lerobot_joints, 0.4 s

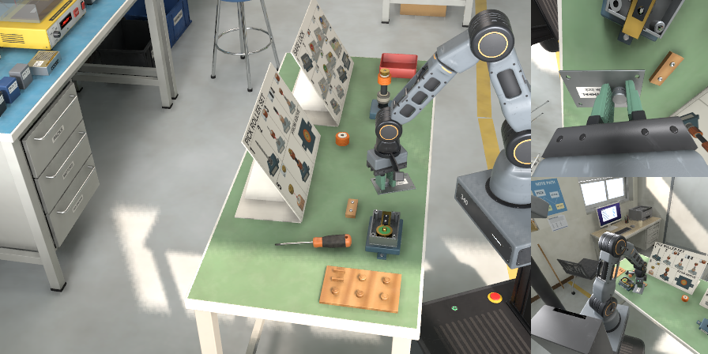R joints 24 17 128 -1 35 -117, 376 -142 908, -1 0 -100, 100 7 -1, 21. Torso joints 500. Base. Camera 1055 1266 2142, -19 -77 -61, -96 28 -5
{"j1.pos": 24.0, "j2.pos": 17.1, "j3.pos": 128.4, "j4.pos": -0.6, "j5.pos": 34.9, "j6.pos": -117.3, "grip.pos": 23, "t1.pos": 500.5, "forward.pos": 0.0, "left.pos": 0.0, "turn_left.pos": 0.0}

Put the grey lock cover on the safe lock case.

{"j1.pos": 9.1, "j2.pos": 18.8, "j3.pos": 125.4, "j4.pos": 0.3, "j5.pos": 36.3, "j6.pos": -144.3, "grip.pos": 12, "t1.pos": 500.5, "forward.pos": 0.2, "left.pos": 0.0, "turn_left.pos": 0.0}
